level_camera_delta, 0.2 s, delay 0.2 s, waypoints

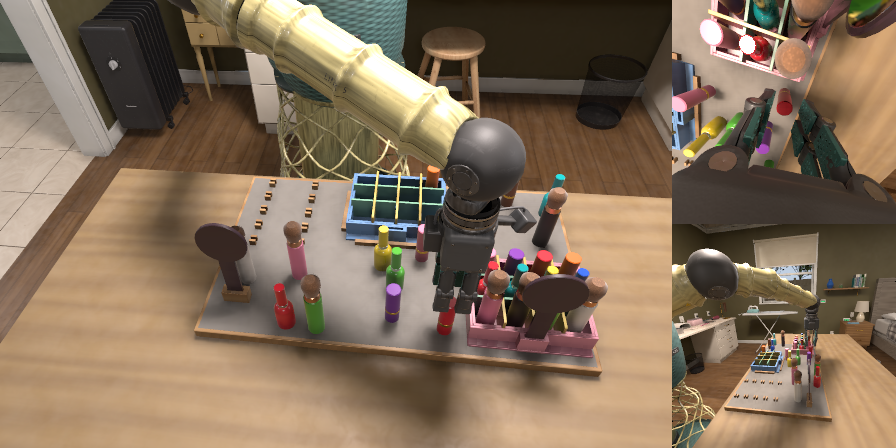R 137 555 395, 0 100 0, -13 0 -99, 34. Camera 679, -3 72 69, 100 5 0

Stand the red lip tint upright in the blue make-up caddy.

R501516499499500500500
